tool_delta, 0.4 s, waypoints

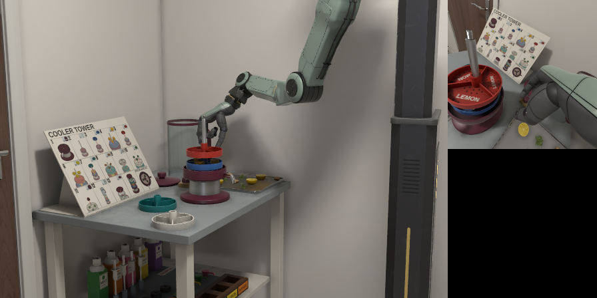R -50 378 2249, -5 96 -27, -98 0 18, 17, tips 19 31 148, 20 82 150, 8 52 89, -14 49 80. Camera 548, 0 17 98, 100 1 0

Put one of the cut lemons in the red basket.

R395485576495481521499t500498500i499501500m500500500r500500500
